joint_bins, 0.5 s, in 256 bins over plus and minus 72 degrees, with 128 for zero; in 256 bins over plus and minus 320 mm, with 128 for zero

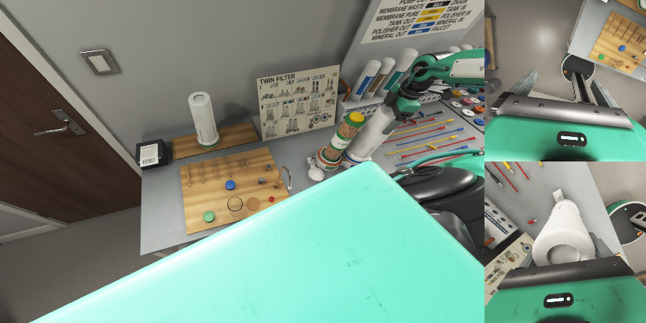R joints 27 110 -57 97 -73 59 112, 342 -720 259, 1 -1 -100, -83 56 -2, 90. L joints -10 129 33 123 132 -84 46, 403 297 549, 0 0 -100, 0 -100 0, 110. Torso joints 832. Base. Head -25 57. Camera 116 -32 750, 49 -24 -84, -43 -90 0

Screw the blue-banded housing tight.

127 128 128 128 128 126 136 182 128 128 128 128 128 128 128 255 128 128 128 128 128 128
